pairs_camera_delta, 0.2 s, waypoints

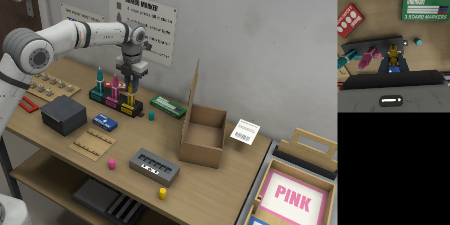R -142 -93 1223, -9 78 62, 85 38 -36, 22. Base. Camera 819, 9 -78 -63

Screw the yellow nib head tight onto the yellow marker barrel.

position x=+0 y=+2 z=+2 rotation rx=-0.1 ry=+0.0 rz=+0.0 grip=+15 | base forward=+0 left=+0 turn_left=+0.0
